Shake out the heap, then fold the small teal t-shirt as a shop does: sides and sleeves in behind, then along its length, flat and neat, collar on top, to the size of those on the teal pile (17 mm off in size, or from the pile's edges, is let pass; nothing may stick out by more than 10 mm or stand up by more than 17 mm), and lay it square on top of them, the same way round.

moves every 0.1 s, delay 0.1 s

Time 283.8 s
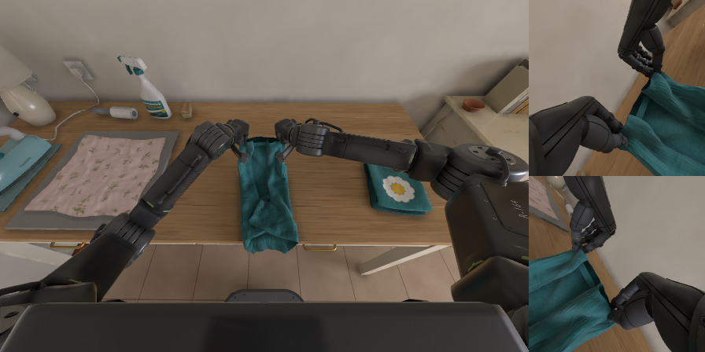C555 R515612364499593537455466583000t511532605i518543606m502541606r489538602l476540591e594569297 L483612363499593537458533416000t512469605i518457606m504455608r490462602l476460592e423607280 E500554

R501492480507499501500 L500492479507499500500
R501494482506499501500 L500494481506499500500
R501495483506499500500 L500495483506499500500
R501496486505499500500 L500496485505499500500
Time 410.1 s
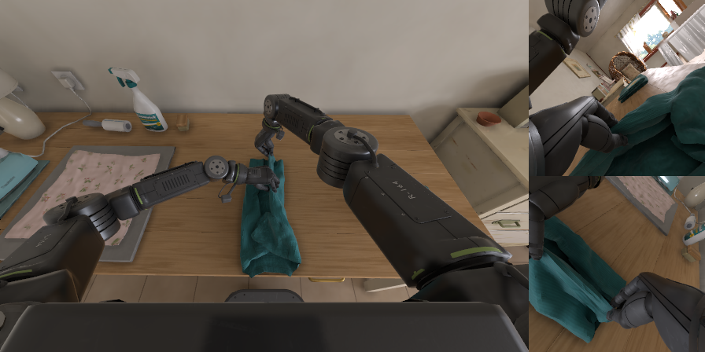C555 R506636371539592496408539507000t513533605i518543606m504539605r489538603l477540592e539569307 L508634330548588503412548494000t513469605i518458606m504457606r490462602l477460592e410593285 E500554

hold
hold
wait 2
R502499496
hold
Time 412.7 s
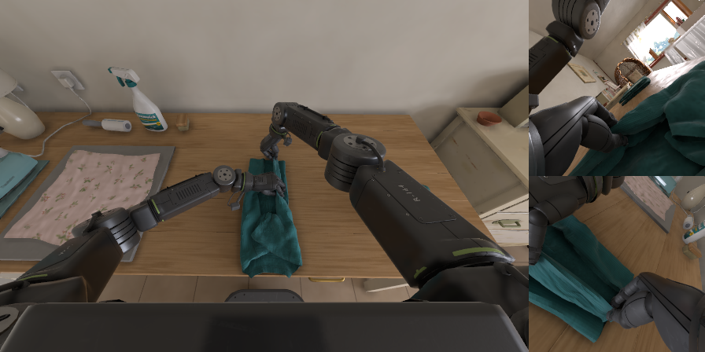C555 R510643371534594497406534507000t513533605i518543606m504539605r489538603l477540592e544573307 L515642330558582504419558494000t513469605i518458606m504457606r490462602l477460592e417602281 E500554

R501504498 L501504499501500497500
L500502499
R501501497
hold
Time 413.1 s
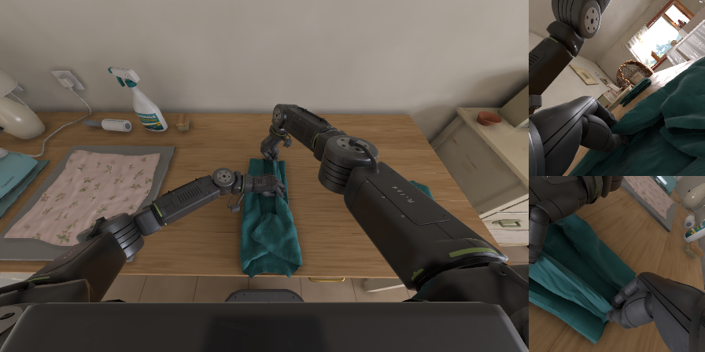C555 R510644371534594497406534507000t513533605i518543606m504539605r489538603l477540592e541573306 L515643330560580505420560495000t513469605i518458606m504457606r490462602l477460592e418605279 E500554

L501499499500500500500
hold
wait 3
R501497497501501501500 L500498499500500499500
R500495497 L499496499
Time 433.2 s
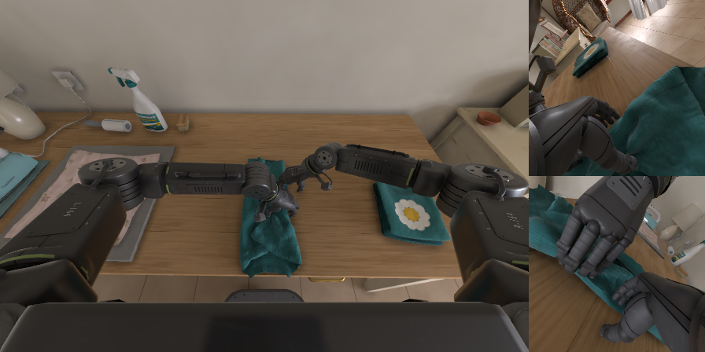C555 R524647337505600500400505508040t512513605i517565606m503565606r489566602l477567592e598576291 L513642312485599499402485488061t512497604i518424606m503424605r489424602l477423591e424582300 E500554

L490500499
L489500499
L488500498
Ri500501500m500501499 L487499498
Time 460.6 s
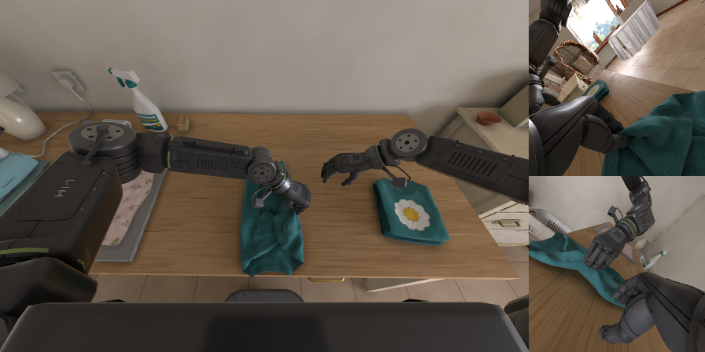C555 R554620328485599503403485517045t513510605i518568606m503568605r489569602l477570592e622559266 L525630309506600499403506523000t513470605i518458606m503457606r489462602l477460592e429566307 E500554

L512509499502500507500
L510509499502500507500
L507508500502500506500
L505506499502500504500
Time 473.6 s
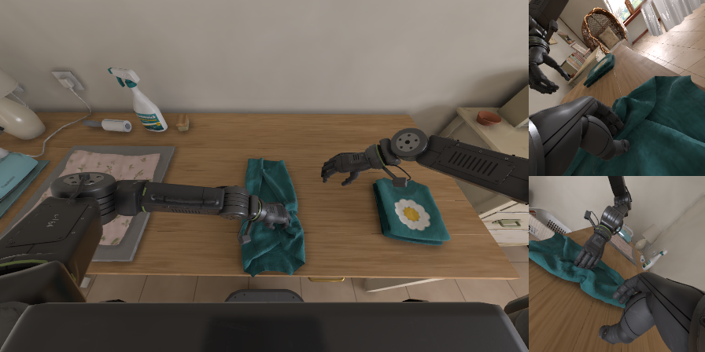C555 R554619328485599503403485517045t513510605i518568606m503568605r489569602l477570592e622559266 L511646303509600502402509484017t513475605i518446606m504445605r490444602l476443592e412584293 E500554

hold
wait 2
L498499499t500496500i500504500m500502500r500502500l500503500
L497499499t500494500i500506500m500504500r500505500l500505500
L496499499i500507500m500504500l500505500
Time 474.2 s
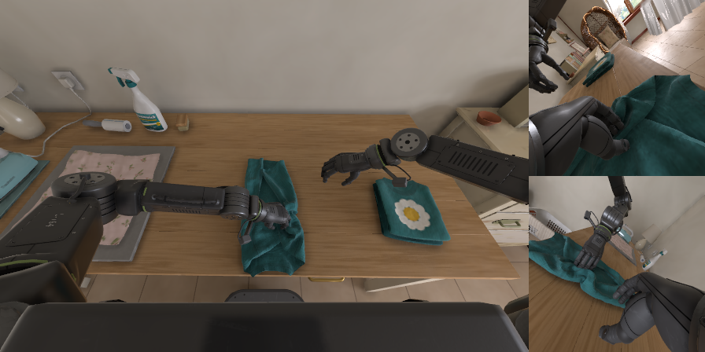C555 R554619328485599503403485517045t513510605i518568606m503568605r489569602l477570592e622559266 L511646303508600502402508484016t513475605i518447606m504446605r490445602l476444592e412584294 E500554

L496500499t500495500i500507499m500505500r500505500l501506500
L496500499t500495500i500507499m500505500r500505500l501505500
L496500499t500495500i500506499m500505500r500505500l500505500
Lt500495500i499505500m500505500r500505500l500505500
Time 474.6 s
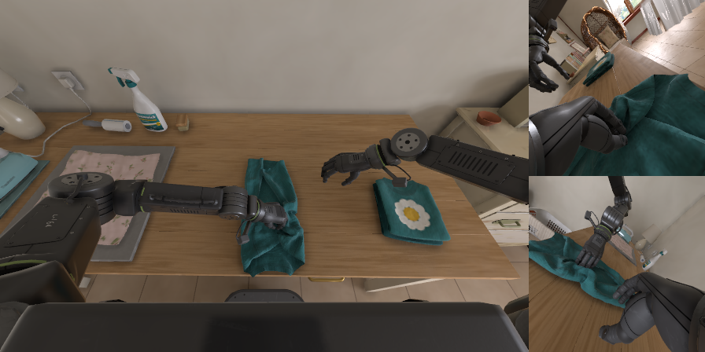C555 R554619328485599503403485517045t513510605i518568606m503568605r489569602l477570592e622559266 L510646303508600502402508484001t513468605i518456605m504452605r490452602l477452592e412584293 E500554

Lt500494500i499505499m500505500r500505500l500505500
Lt500492499i499506498m500506500r500505500l500506500
Lm500506499r500505500
Lt501492498i500502499m500503499r500504500
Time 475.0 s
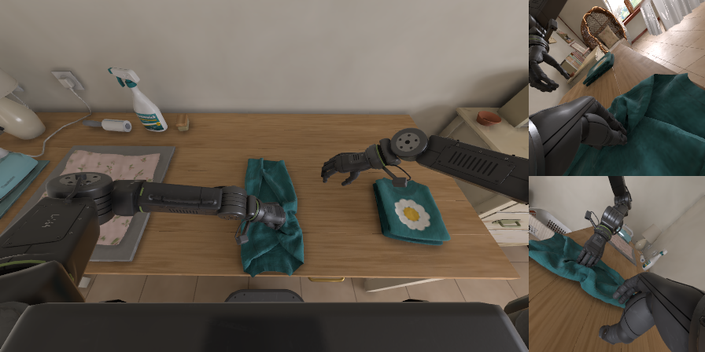C555 R554619328485599503403485517045t513510605i518568606m503568605r489569602l477570592e622559266 L509646303508600502402508484000t512466606i518459605m504457606r490458602l476458592e411584293 E500554

Lt503479493i499508497m500505497
Lt505466484i498516493m501508495
Lt507460476i497522489m501510494
hold
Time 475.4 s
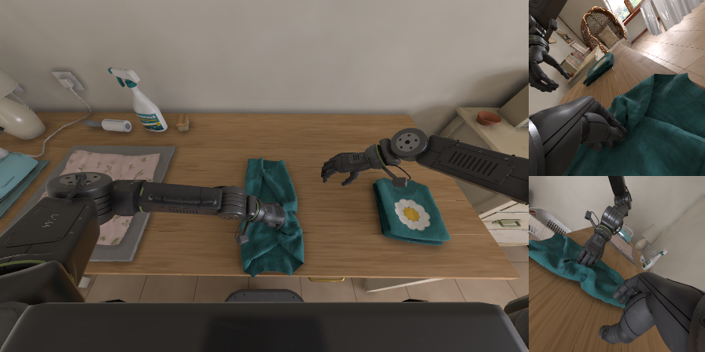C555 R554619328485599503403485517045t513510605i518568606m503568605r489569602l477570592e622559266 L509646303508600502402508484000t511460604i518458606m504458605r490461602l477460592e411584293 E500554

hold
Lt507467479
L499499499
L499496499
L498493498500499500500
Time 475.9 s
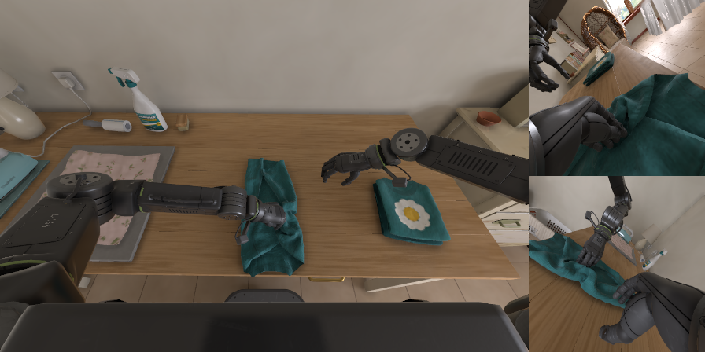C555 R554619328485599503403485517045t513510605i518568606m503568605r489569602l477570592e622559266 L509646303508600502402508484000t511456603i518460605m502459605r490461602l477460592e411584293 E500554

L498489498
L497488498
L498488499499500501500
L498489499
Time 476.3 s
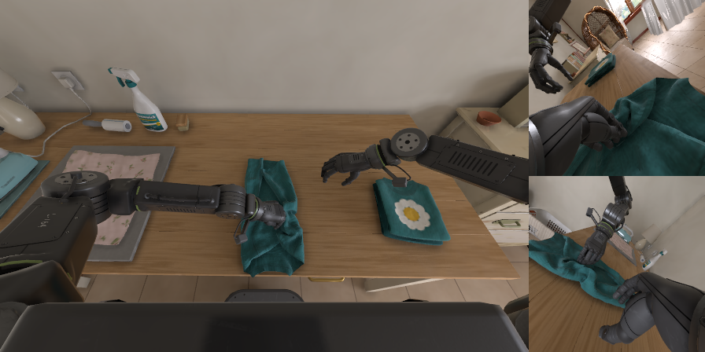C555 R554619328485599503403485517045t513510605i518568606m503568605r489569602l477570592e622559266 L509643303508600502402508483000t511456603i518460605m502459605r490461602l477460592e410583293 E500554

hold
L499496499500500500500t502505501i499498500m501499500r500497500l500499500
Lt502507501l500496500
Lm501500500r500497500
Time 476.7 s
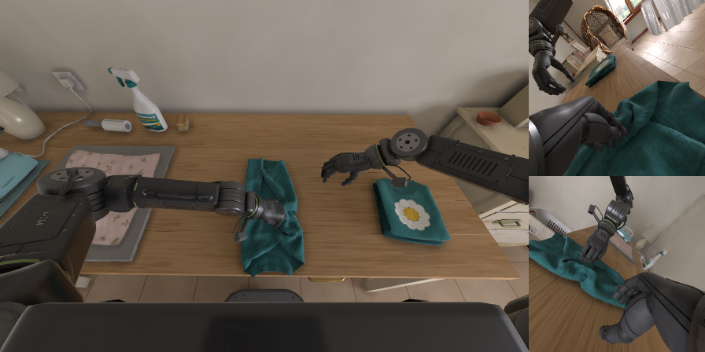C555 R554619328485599503403485517045t513510605i518568606m503568605r489569602l477570592e622559266 L508640303507600501402507483000t511457603i518458605m502458605r490460602l477459592e410581294 E500554

Lt502494496i500506498m501503498
Lt502496498i500505499m500502499
Lt501501500i500501500m500501500
L499500499t500505501i501498501m500498501r500497500l500498500
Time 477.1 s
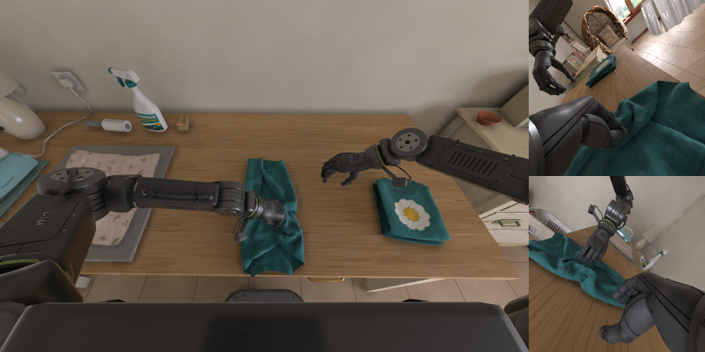C555 R554619328485599503403485517045t513510605i518568606m503568605r489569602l477570592e622559266 L508640303507600501402507483000t511458602i519459605m503458605r490458602l477456592e410581294 E500554

L498500499t500513501i502490502m500491501r499491500l499493500
L497501500t500520501i501483502m499487501r500488500l500487500
L496501500500500501500t500520501i500483501m499488501r500487500
L495502500i500487500m500490500l500493500
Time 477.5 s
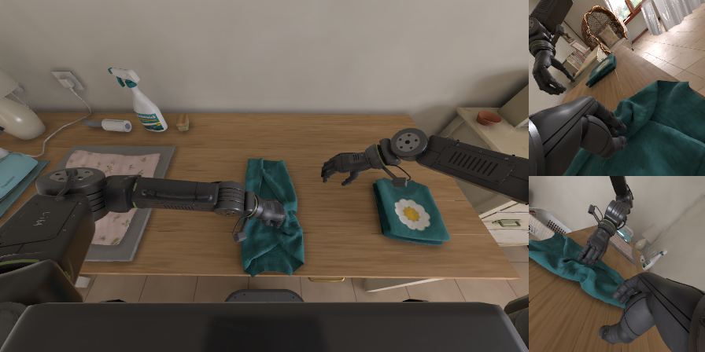C555 R554619328485599503403485517045t513510605i518568606m503568605r489569602l477570592e622559266 L508641303507600501402507483012t511473603i520449608m502448606r489448602l476446592e410581294 E500554

L495502500i499494498r500495500l500495500
L495502500500500501500t501501500m501497499
L495502501t501500501i499500499
hold
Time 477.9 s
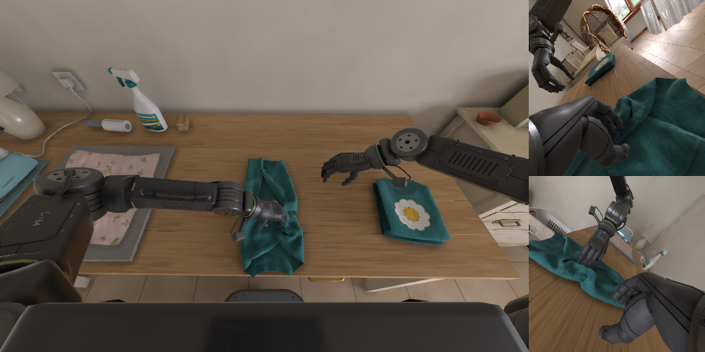C555 R554619328485599503403485517045t513510605i518568606m503568605r489569602l477570592e622559266 L507641303506600501402506483027t511481603i519440606m503441606r489441602l476440592e409581293 E500554

L497501500500501501500
Lt501499500i499501499
L498500499t501499500
hold
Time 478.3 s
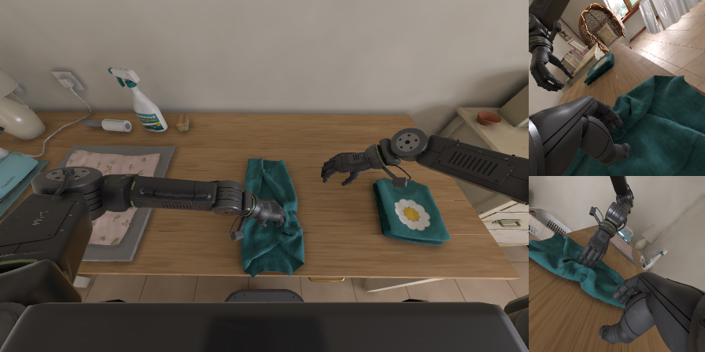C555 R554619328485599503403485517045t513510605i518568606m503568605r489569602l477570592e622559266 L506642304505600501401505484027t512481604i518441606m503441605r489441602l476440592e409580293 E500554

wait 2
L500500500
L502500500
L503500500501499500500
L503501500
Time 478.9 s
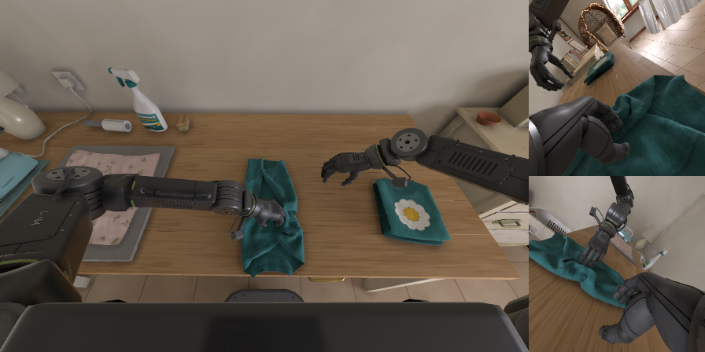C555 R554619328485599503403485517045t513510605i518568606m503568605r489569602l477570592e622559266 L506642304505600500401505484026t513480604i517442605m503441605r489441602l476440592e409580294 E500554

L503501500
L504501500
L505501500
L506502499
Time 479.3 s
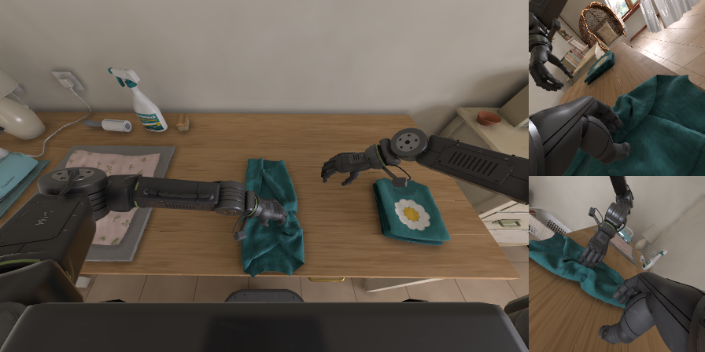C555 R554619328485599503403485517045t513510605i518568606m503568605r489569602l477570592e622559266 L507642304505600501402505483026t513480604i517442605m503441605r489441602l476440592e410581294 E500554

L506502499
L506502499
L506501499
L506501499
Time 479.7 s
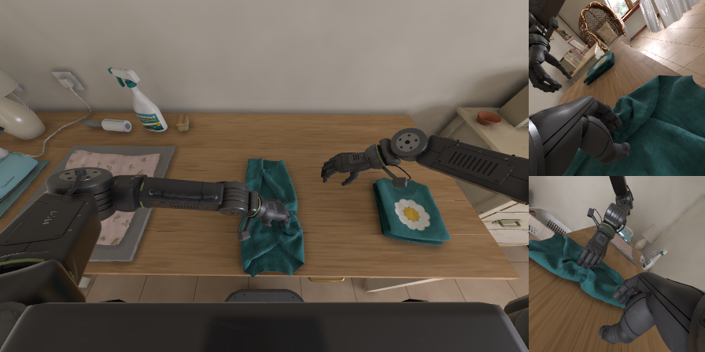C555 R554619328485599503403485517045t513510605i518568606m503568605r489569602l477570592e622559266 L509643304505600501402505483026t513480604i517442605m503441605r489441602l476440592e412582295 E500554

L504502499
L502503499
L500504499
L500504499
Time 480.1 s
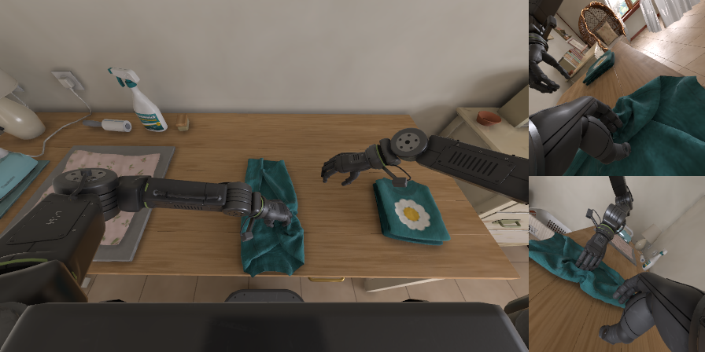C555 R554619328485599503403485517045t513510605i518568606m503568605r489569602l477570592e622559266 L511644304505600501402505483026t513480604i517442605m503441605r489441602l476440592e414583295 E500554

L499504499
L499505499
L499505499
L499504499
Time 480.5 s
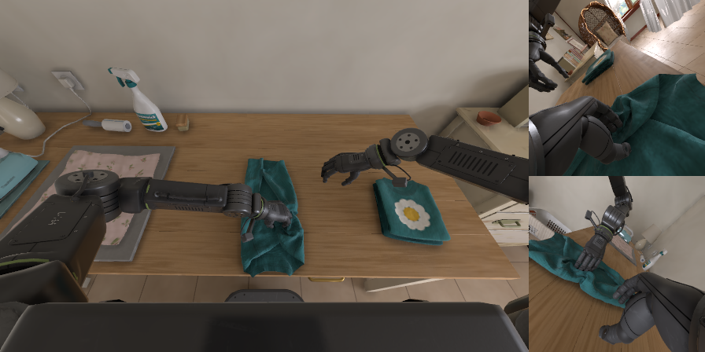C555 R554619328485599503403485517045t513510605i518568606m503568605r489569602l477570592e622559266 L511646304505600501402505483026t513480604i517442605m503441605r489441602l476440592e414584295 E500554

hold
Li500499501m501500500
L499501499
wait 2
L499501499i500501500m500501500r500501500l500501500
L498501499t500496500i500506500m500505500r500505500l500505500
L497501499
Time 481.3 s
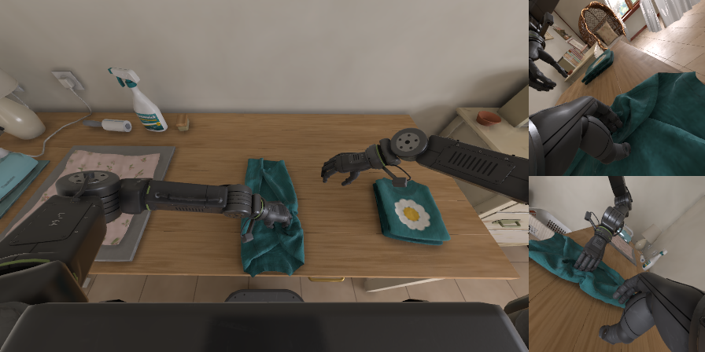C554 R554619329485599503403485517045t513510605i518568606m503568605r489569602l477570592e622559267 L511646304505600501402505483025t513480604i517442605m504441605r489441602l476440592e414585295 E500554

L496502498t500496500i500506500m500505500r500505500l501506500
L495502498t500496500i500507499m500505500r500505500l501506500
L495502498i500507499m500505500r500505500l500506500
L495502498499501501500t500496500i500507499m500505500r500505500l500506500
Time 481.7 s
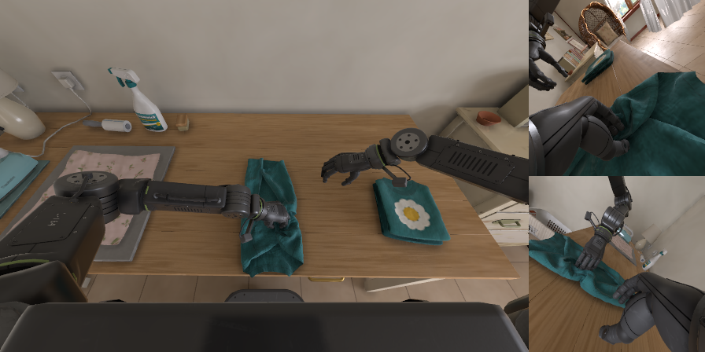C554 R554619329485599503403485517045t513510605i518568606m503568605r489569602l477570592e622559267 L510646304505600501402506483014t513475604i518449606m504448605r489448602l477448592e413584294 E500554

Lt500496500m500505500r500505500l500506500
L497502499t500496500i500505500m500505500r500506500l500506500
Lt500496500i500505500m500505500r500506500l500506500
Lt500495500i500506499m500505500r500506500l500505499
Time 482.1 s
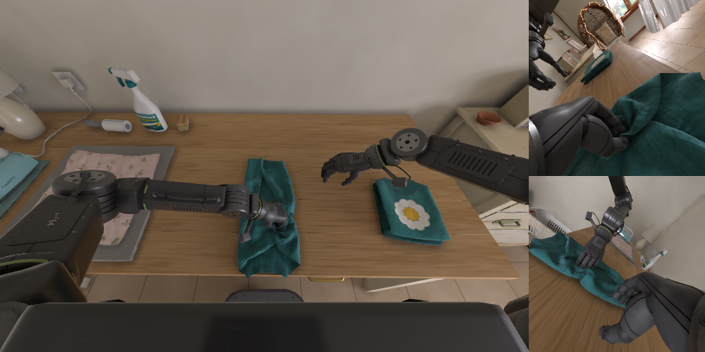C554 R554619329485599503403485517045t513510605i518568606m503568605r489569602l477570592e622559267 L510646304505600501401505484005t513471604i518454606m504453605r489454602l477455592e413584294 E500554

Lt500495500i500506499m500506500r500506500
Lt500494500i500506499m500506500
Lt500492499m500501499
Lt501488496i499506498m500504498
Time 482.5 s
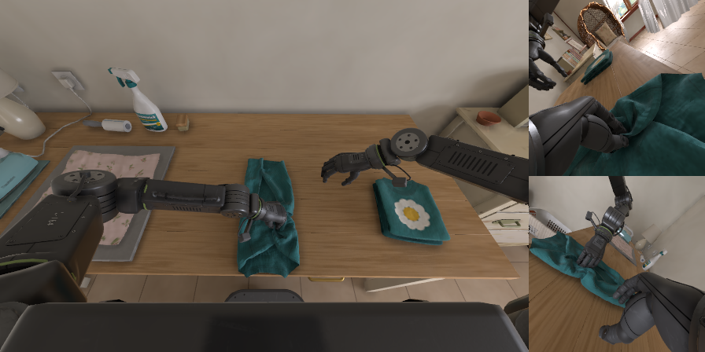C554 R554619329485599503403485517045t513510605i518568606m503568605r489569602l477570592e622559267 L509646304505600501401505484000t513470606i518458605m504457607r489462603l477460591e413584295 E500554

Lt502475489i498513495m500508496
L498502499t505464480i497520490m501512494
Lt506462477i498522488
hold
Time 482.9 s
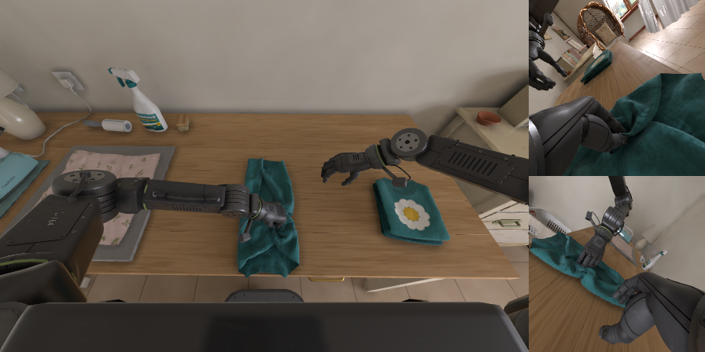C554 R554619329485599503403485517045t513510605i518568606m503568605r489569602l477570592e622559267 L509646304505600501401505484000t512467605i518458606m502459605r489462603l477460591e413584295 E500554

Lt506464478i497522488
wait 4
L498500499
L498497499
L497494499
L497491499
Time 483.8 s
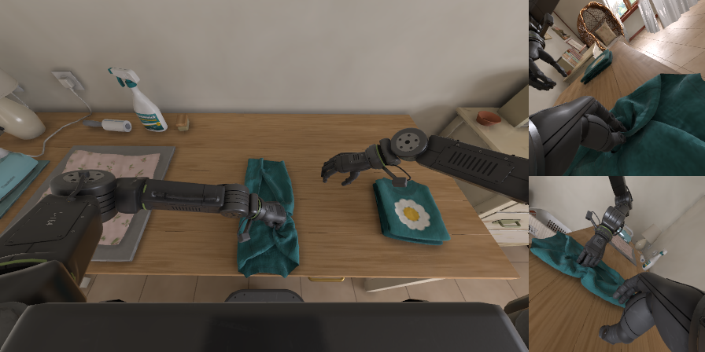C554 R554619329485599503403485517045t513510605i518568606m503568605r489569602l477570592e622559267 L509646304504600501401505484000t512465604i519458606m501459605r489462603l477460591e412583294 E500554

L497489500
L498488499501499499500m503510494
L498489499
L498491499
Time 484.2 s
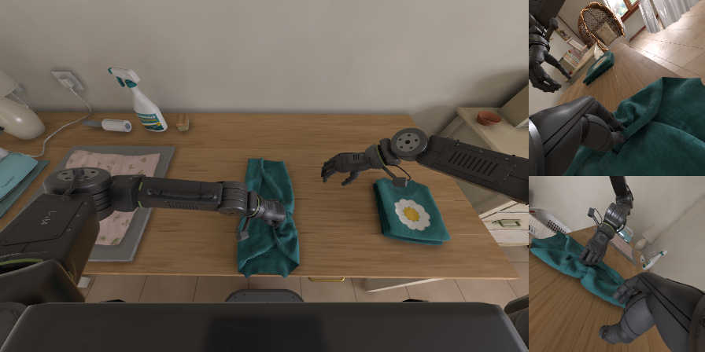C555 R554619328485599503403485517045t513510605i518568606m503568605r489569602l477570592e622559266 L508643304505600501401505484000t511463604i519458605m501458605r489462603l477460591e411582294 E500554

L498494499500500500500m502511494
hold
hold
hold
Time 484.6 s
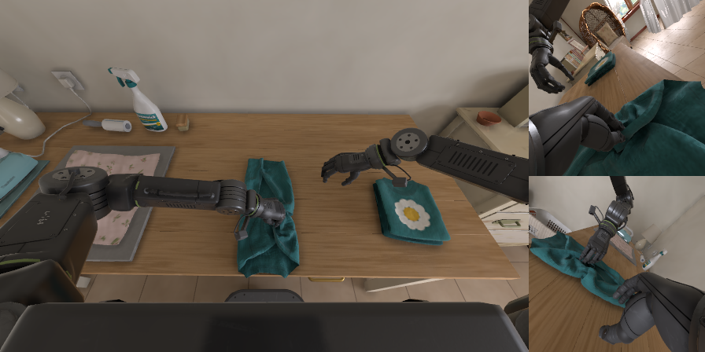C555 R554619328485599503403485517045t513510605i518568606m503568605r489569602l477570592e622559266 L508641304505600501402505483000t512463604i519458605m505457606r489462603l477460591e411581294 E500554

hold
hold
Lm499513493
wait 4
Lt507468480
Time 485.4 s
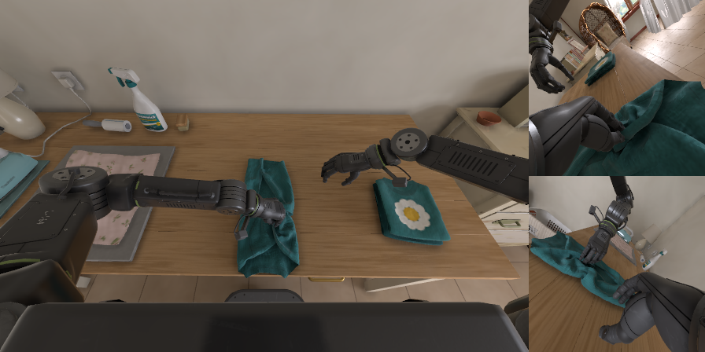C555 R554619328485599503403485517045t513510605i518568606m503568605r489569602l477570592e622559266 L508641304505600501402505483000t510463603i519459605m503457606r489462603l477460591e411581294 E500554

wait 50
R495499503500502500500t500502500i500498500m500498500r500498500l500498500 L500499499
R491500508500504499500t500505500i500495500m500495500r500495500l500495500 L499497499500500499500
R486501512500507499500t500505500r500495500 L499496499501500498500
R482502515499508498500t500505500i500495500m500495500r500495500l500495500 L499495498
R479502517499510498500t500501500i500499500m500499500e488498522 L499495497501500498500
